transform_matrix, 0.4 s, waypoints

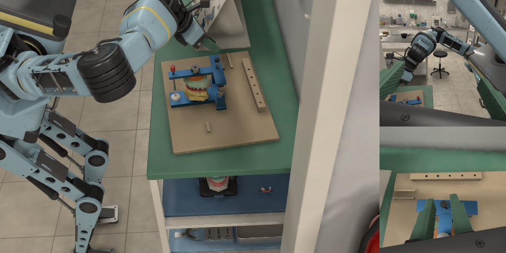R 559 -87 207, 61 20 -76, 32 -95 0, 23. L 372 194 448, -14 -99 -7, -97 15 -18, 110. Camera 514 -1193 990, -3 71 -70, 100 -3 -6
right matrix: 0.722 0.320 0.614 0.559 0.245 -0.948 0.205 -0.087 0.647 0.003 -0.762 0.207; gripper: 0.023
left matrix: -0.190 -0.971 -0.144 0.372 -0.041 0.154 -0.987 0.194 0.981 -0.182 -0.069 0.448; gripper: 0.110

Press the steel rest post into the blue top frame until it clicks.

right matrix: 0.657 0.328 0.679 0.500 0.230 -0.945 0.234 -0.120 0.718 0.003 -0.696 0.251; gripper: 0.060
left matrix: -0.191 -0.971 -0.144 0.372 -0.042 0.154 -0.987 0.193 0.981 -0.182 -0.070 0.448
